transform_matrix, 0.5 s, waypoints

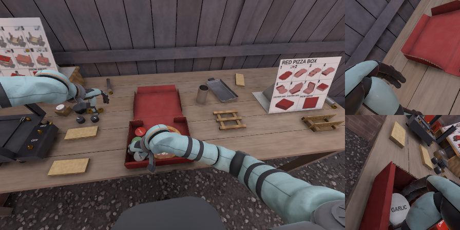R 362 87 20, 0 0 -100, 45 89 0, 55, tips 13 6 104, 18 73 105, 3 73 106. L 544 230 146, 0 0 -100, -93 36 0, 54, tips 13 -6 104, 18 -73 105, 3 -72 105. Base. Head -8 44. Camera 134 -10 552, 62 -10 -77, -14 -99 2
right matrix: -0.894 0.447 -0.002 0.362 0.447 0.894 -0.004 0.087 0.000 -0.005 -1.000 0.020; gripper: 0.055; thumb: 0.013 0.006 0.104; index: 0.018 0.073 0.105; middle: 0.003 0.073 0.106
left matrix: -0.365 -0.931 -0.002 0.544 -0.931 0.365 0.000 0.230 0.000 0.002 -1.000 0.146; gripper: 0.054; thumb: 0.013 -0.006 0.104; index: 0.018 -0.073 0.105; middle: 0.003 -0.072 0.105
base: 0.000 0.000 0.000
head: -0.138 0.769

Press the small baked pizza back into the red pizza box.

right matrix: -0.894 0.447 -0.002 0.373 0.447 0.894 -0.005 0.074 0.000 -0.005 -1.000 0.097
left matrix: -0.365 -0.931 -0.001 0.544 -0.931 0.365 0.001 0.230 -0.001 0.002 -1.000 0.146; gripper: 0.055
